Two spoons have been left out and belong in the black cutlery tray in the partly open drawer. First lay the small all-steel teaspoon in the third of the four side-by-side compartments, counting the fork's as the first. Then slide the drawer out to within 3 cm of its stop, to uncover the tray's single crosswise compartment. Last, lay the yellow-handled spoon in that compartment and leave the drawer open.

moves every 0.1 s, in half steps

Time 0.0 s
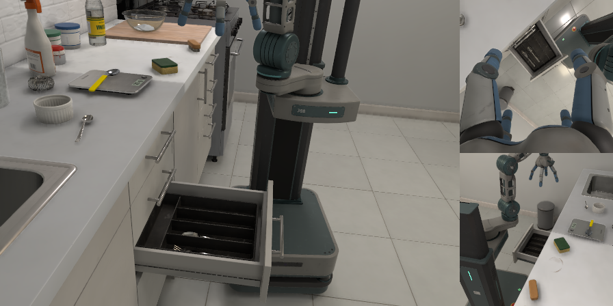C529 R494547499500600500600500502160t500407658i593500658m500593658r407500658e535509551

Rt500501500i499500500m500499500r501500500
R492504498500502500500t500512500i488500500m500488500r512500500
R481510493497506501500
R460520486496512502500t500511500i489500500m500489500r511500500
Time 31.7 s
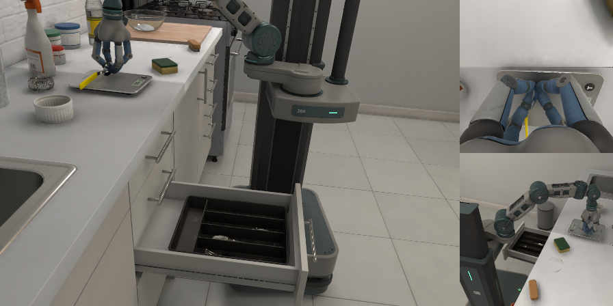C529 R408599559491600501560506420007t500488654i513500652m500514652r489500652e483532579

R525456501t500506497i494500497m500494497r506500497
R535454500497498498500
R548462489t500506498
R568474479498498499500t500506497i493500497m500492496r506500497
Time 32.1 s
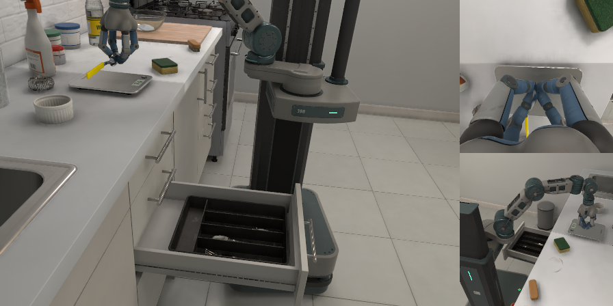C529 R415590558492600499560504420006t500488654i512500652m500514652r489500652e489526582

R585486466498496499500
R599494458499496497500
R604498457500496496500t500508496i491500495m500490495r509500495e565470515
R605498455502494497500t500509495i489500494m500488494r511500494
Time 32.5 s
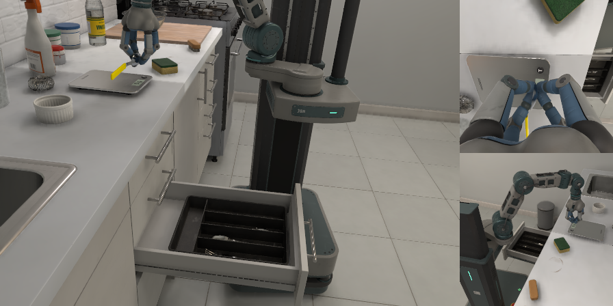C529 R435589550492600499563504422006t500488654i512500652m500513652r490500652e503518585

R604498457t500510495i488500493m500487493r512500493
R604500452499496497500t500510494
R604500452499494497500
R603500454500494496500
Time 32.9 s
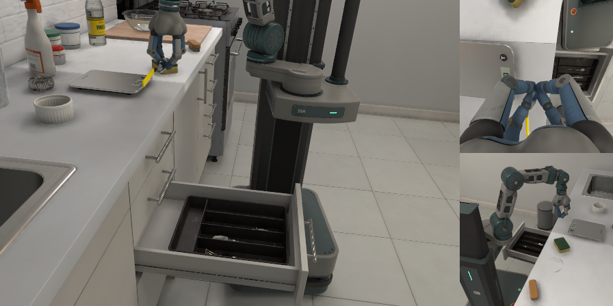C529 R457589541493600499565504424005t500489654i512500652m500513652r490500652e516513587

R603504454500496496500
R602514453500494496500
R595532453500494496500
R583554454500494496500
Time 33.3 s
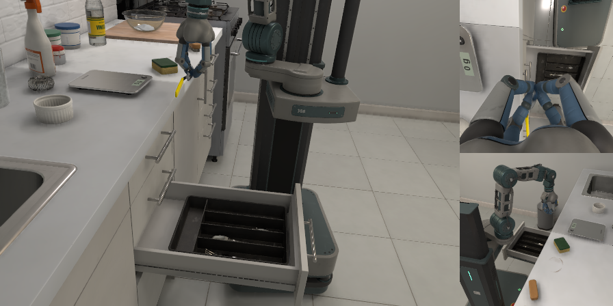C529 R478592531495600499568503427005t500489654i512500652m500513652r490500652e523511588

R564576459500494496500
R544594468499494497500
R524604475499494497500e479522457
R507608481499494497500
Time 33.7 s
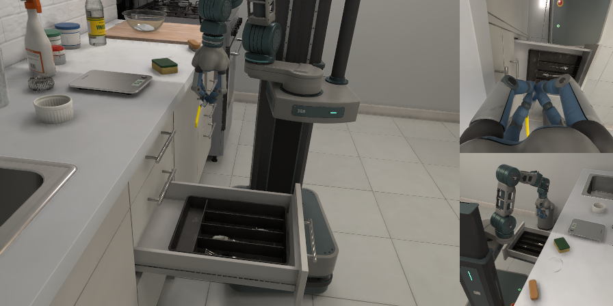C529 R488610524497600500571502430005t500489654i512500652m500513652r490500652e521513580

R496612486499494497500
R493614484499494497500
R490612485498494499500
R491612488498496499500
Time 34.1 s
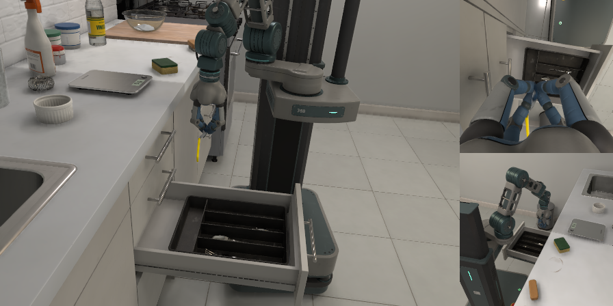C529 R487634520499600500574501433005t500489654i512500652m500513652r490500652e514520567

R492612486500496500500
R489612487500496500500e465564440
R485612489500496504500
R483612493502496508500
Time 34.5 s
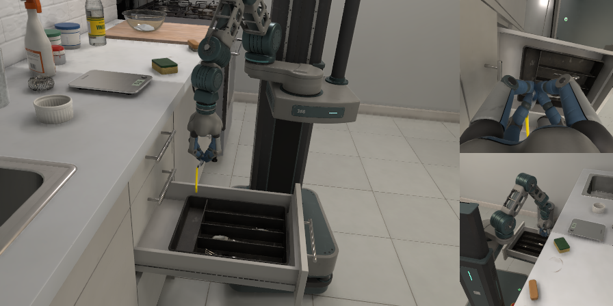C529 R486658518499600501576502435005t500489654i512500652m500513652r490500652e506533553

R479612492504496514500
R475610495506496517500
R474602501507498520500e498584443
R476592502507500520500
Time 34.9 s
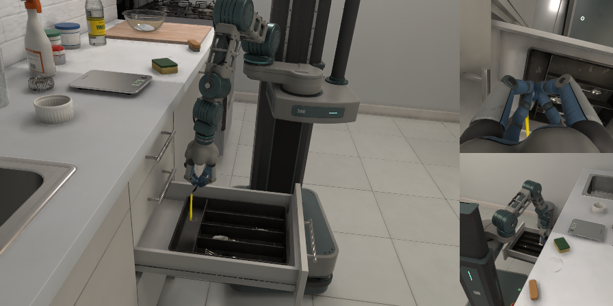C529 R481681517489599506577512437005t500489654i512500652m500513652r490500652e503550539

R480570502504500516500
R484546500503500511500
R491522499500498507500
Rt500508495i492500495m500490494r508500495
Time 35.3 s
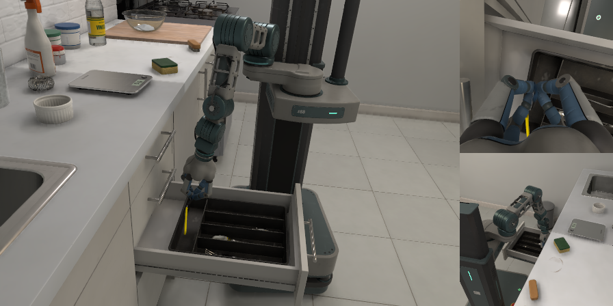C529 R478692518481598508576520438005t500489654i512500652m500513652r490500652e504560533

Rt500506497i496500498m500494497r504500498
hold
hold
R500516500500502500500t500506497m500493496
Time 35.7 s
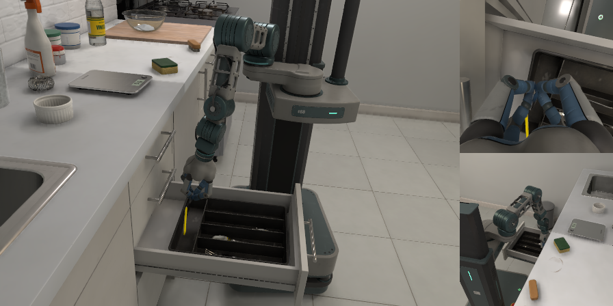C529 R478692518480598508576521438006t500488654i512500652m500513653r490500652e504560533

R500534500500504500500
R500550500500504500500
R500554500499504502500e496552491
R499548502t500507496i493500496m500491495r507500496e498546496
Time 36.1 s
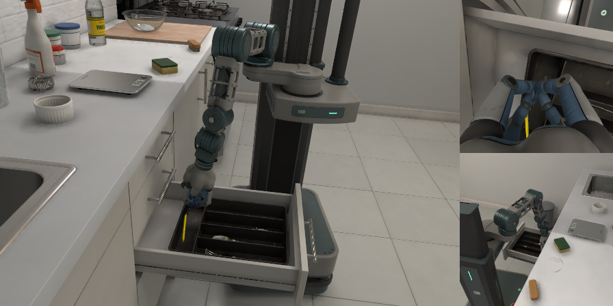C529 R478701518480598509574521436006t500488654i512500652m500513653r490500652e503569530

R499538502t500509495i490500494m500489493r510500494
R497530501t500510494i488500493m500486492r512500493
R498524499t500506497i495500498m500493496r505500497
R500514500i496500498
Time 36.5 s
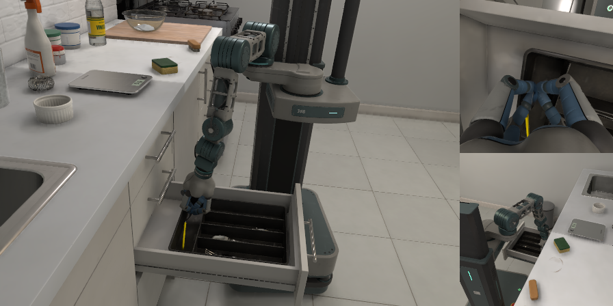C529 R478708518479598508574521436005t500489654i512500652m500513652r490500652e503575529

hold
Ri494500497m500492496r506500497
Rt500507496i493500496m500491495r507500496
R500500500
R500500500500502500500t500504498i496500498m500495498r504500498
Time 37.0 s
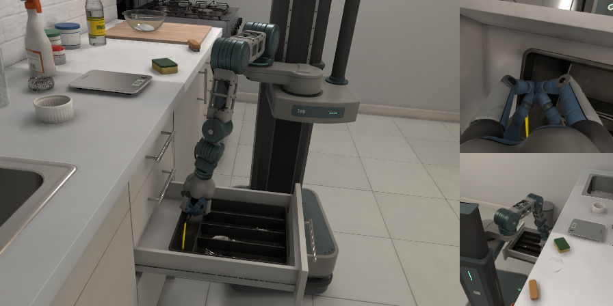C529 R478708518480598508574521436005t500489654i512500652m500513652r490500652e503576529

R500498500t500500501i501500500m500500499r499500500
R500494500500500500500t500498500i502500500m500502500r498500500
R501492498t500496500i504500500m500504500r496500500
R503490499t500490500i508500501m500508501r492500501
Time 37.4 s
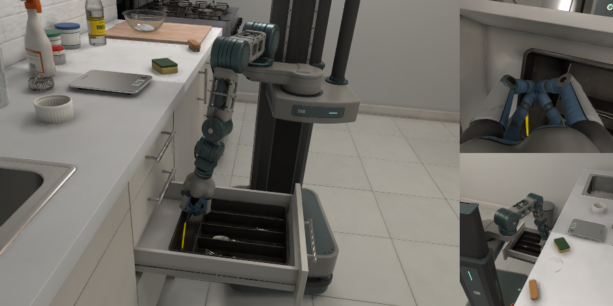C529 R478707518480598508574521435010t500486655i515500653m500515653r488500652e503575529

R503490499t500487502i512500504m500513504r488500504
R503482499i509500504m500509504
R505470499t500495502m500504503r493500503
R505472499t500497502m500501502r496500502
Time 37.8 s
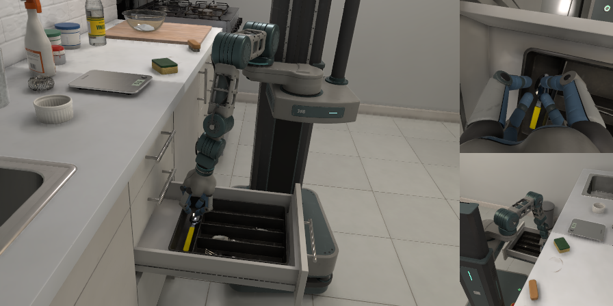C529 R479704517480598508573521435032t500474656i525500657m500526656r477500656e504571530

R504486498i501500501m500500501
Rr498500501
hold
Ri501500500
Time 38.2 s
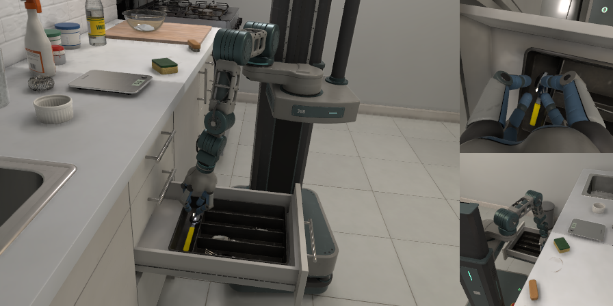C529 R479702517480598508573521435034t500473658i526500657m500526657r475500657e504569530

R500496500t500495500i506500500m500506500r493500501
R503486499t500484500i517500500m500517500r483500500
R506472497
R514452496i512500500r488500500
